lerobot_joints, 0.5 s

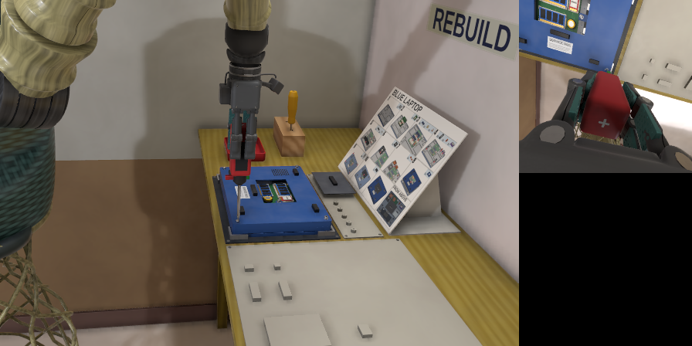R joints 166 38 4 139 -59 -44 -100, 476 -311 215, 0 1 -100, -59 -81 -1, 41. Torso joints 689. Camera -239 -1053 607, 66 63 -40, 71 -71 5
{"j1.pos": 166.3, "j2.pos": 37.6, "j3.pos": 3.7, "j4.pos": 139.1, "j5.pos": -59.0, "j6.pos": -44.2, "j7.pos": -99.6, "grip.pos": 37, "t1.pos": 688.9}

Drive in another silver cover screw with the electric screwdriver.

{"j1.pos": 165.2, "j2.pos": 41.3, "j3.pos": 3.8, "j4.pos": 128.5, "j5.pos": -55.7, "j6.pos": -51.1, "j7.pos": -108.6, "grip.pos": 28, "t1.pos": 690.2}
